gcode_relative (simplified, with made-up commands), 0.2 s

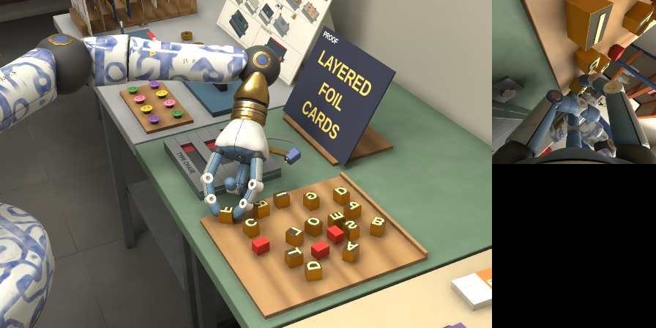R 463 -166 14, -69 -30 -66, -61 -27 75, 27, tips 0 29 103, 16 8 147, -17 8 148. Base. Camera -186 -798 689, 62 56 -54, 65 -76 -4

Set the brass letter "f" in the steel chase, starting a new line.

G91 G1 X0.0 Y0.0 Z-2.1 A0.0 B0.0 C0.0 S12.9
